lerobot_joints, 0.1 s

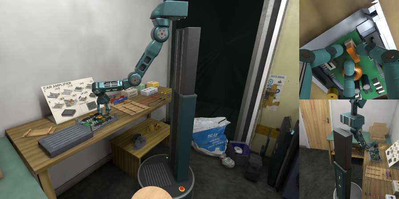R joints 1 26 61 -39 -100 -79, 484 -78 891, -7 0 -100, 27 96 -2, 24, tips 0 -20 152, 18 10 153, -17 10 152. Torso joints 827. Base. Camera 389 1072 1422, -20 -91 -35, -98 22 0
{"j1.pos": 1.3, "j2.pos": 25.6, "j3.pos": 61.4, "j4.pos": -39.2, "j5.pos": -99.8, "j6.pos": -79.4, "grip.pos": 16, "thumb_x.pos": 0.0, "thumb_y.pos": -20.5, "thumb_z.pos": 152.3, "index_x.pos": 18.1, "index_y.pos": 10.4, "index_z.pos": 152.7, "middle_x.pos": -17.4, "middle_y.pos": 10.0, "middle_z.pos": 152.5, "t1.pos": 827.1, "forward.pos": 0.0, "left.pos": 0.0, "turn_left.pos": 0.0}

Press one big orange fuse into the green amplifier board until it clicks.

{"j1.pos": 1.9, "j2.pos": 22.8, "j3.pos": 71.8, "j4.pos": -40.5, "j5.pos": -104.0, "j6.pos": -83.3, "grip.pos": 20, "thumb_x.pos": 0.0, "thumb_y.pos": -22.3, "thumb_z.pos": 152.5, "index_x.pos": 19.8, "index_y.pos": 11.2, "index_z.pos": 152.7, "middle_x.pos": -20.3, "middle_y.pos": 11.6, "middle_z.pos": 152.9, "t1.pos": 827.1, "forward.pos": 0.0, "left.pos": 0.0, "turn_left.pos": 0.0}
